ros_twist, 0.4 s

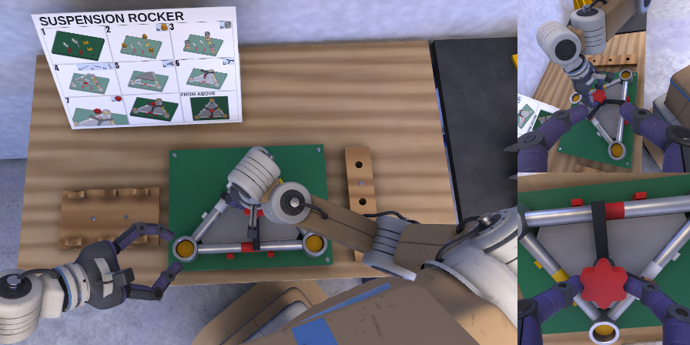R 336 -149 130, 0 0 -100, 69 72 0, 39, tips 0 -28 146, 0 27 146. L 316 32 383, -15 -76 -63, -89 39 -26, 32, tips 0 25 146, 0 -24 147. Base. Camera 152 -15 1159, 22 -17 -96, -62 -78 0

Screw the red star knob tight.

right_twist: {linear: {x: 0.000, y: 0.000, z: 0.000}, angular: {x: -0.01, y: 0.00, z: -2.02}}
right_gripper: {position: 0.024}
right_thumb: {thumb_x: 0.000, thumb_y: 0.000, thumb_z: 0.000}
right_index: {index_x: 0.000, index_y: 0.000, index_z: 0.000}
left_twist: {linear: {x: 0.000, y: 0.000, z: 0.000}, angular: {x: 0.00, y: 0.00, z: 0.00}}
left_gripper: {position: 0.032}
left_thumb: {thumb_x: 0.000, thumb_y: 0.000, thumb_z: 0.000}
left_index: {index_x: 0.000, index_y: 0.000, index_z: 0.000}
cmd_vel: {linear: {x: 0.000, y: 0.000}, angular: {z: 0.000}}
